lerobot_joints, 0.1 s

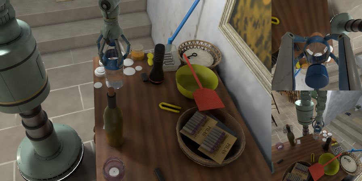R joints 39 11 -29 22 56 19 -138, 470 -108 179, 0 0 -100, -21 98 0, 87, tips 0 -50 191, 47 -15 191, 29 40 191, -29 40 191, -47 -15 191. Torso joints 289. Camera 284 -971 902, 23 64 -73, 95 -31 2
{"j1.pos": 39.2, "j2.pos": 11.4, "j3.pos": -29.0, "j4.pos": 21.8, "j5.pos": 56.5, "j6.pos": 19.1, "j7.pos": -138.5, "grip.pos": 48, "thumb_x.pos": 0.0, "thumb_y.pos": -49.6, "thumb_z.pos": 191.1, "index_x.pos": 47.4, "index_y.pos": -15.4, "index_z.pos": 191.2, "middle_x.pos": 29.3, "middle_y.pos": 40.4, "middle_z.pos": 191.3, "ring_x.pos": -29.2, "ring_y.pos": 40.2, "ring_z.pos": 191.3, "little_x.pos": -47.2, "little_y.pos": -15.3, "little_z.pos": 191.1, "t1.pos": 289.4}

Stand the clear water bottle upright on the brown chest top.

{"j1.pos": 45.3, "j2.pos": 11.1, "j3.pos": -27.8, "j4.pos": 20.2, "j5.pos": 51.1, "j6.pos": 20.8, "j7.pos": -141.1, "grip.pos": 40, "thumb_x.pos": 0.0, "thumb_y.pos": -11.2, "thumb_z.pos": 181.4, "index_x.pos": -5.2, "index_y.pos": 2.1, "index_z.pos": 173.5, "middle_x.pos": -2.8, "middle_y.pos": -4.4, "middle_z.pos": 173.5, "ring_x.pos": 2.9, "ring_y.pos": -4.5, "ring_z.pos": 173.5, "little_x.pos": 5.3, "little_y.pos": 1.2, "little_z.pos": 173.4, "t1.pos": 289.7}
